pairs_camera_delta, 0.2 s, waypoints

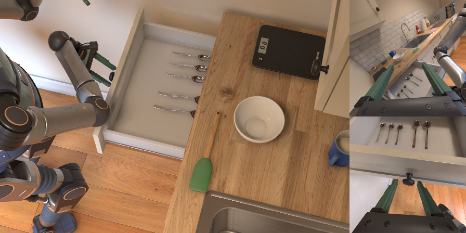R -220 -139 1984, 64 43 64, -19 89 -41, 54. L -225 -367 1711, 61 78 -16, -78 62 9, 80. Camera 1740, 0 -46 -89

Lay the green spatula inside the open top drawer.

R: position x=-6 y=-15 z=-17 rotation rx=+0.4 ry=-1.5 rz=-0.9 | L: position x=+0 y=+0 z=+0
